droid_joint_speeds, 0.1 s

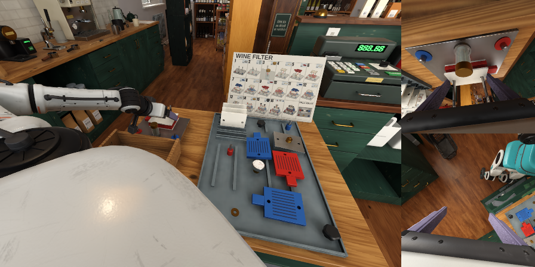R joints 170 54 -141 83 126 -115 17, 360 -421 419, 0 0 -100, 0 100 0, 128. L joints 85 118 -107 116 39 -41 66, 344 665 69, 54 46 -71, -65 76 0, 109. Torso joints 388. Base. Head 54 41. Camera 120 68 505, 44 61 -66, 81 -59 0

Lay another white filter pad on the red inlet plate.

[0.00, 0.00, 0.00, 0.00, 0.00, 0.00, 0.00, 0.00, 0.01, -0.03, -0.03, -0.03, -0.03, 0.01, 0.04, 0.02, 0.000, 0.000, 0.000, 0.00, 0.00, 0.00]
